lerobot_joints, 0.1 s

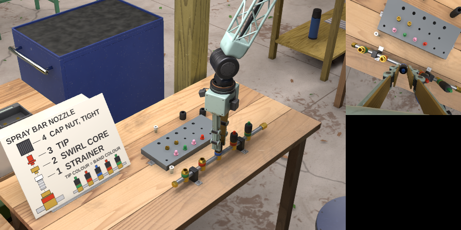R joints -14 49 105 0 26 43, 769 191 109, 0 0 -100, -48 -88 0, 29. Torso joints 249. Base. Camera 890 1667 1248, 3 -82 -57, -100 -4 0
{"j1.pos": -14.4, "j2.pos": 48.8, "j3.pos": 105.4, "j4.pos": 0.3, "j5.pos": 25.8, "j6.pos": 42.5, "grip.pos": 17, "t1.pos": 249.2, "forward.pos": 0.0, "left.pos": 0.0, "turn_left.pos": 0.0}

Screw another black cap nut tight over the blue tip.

{"j1.pos": -14.4, "j2.pos": 48.9, "j3.pos": 105.5, "j4.pos": 0.3, "j5.pos": 25.6, "j6.pos": 62.5, "grip.pos": 12, "t1.pos": 249.2, "forward.pos": 0.1, "left.pos": 0.1, "turn_left.pos": 0.0}
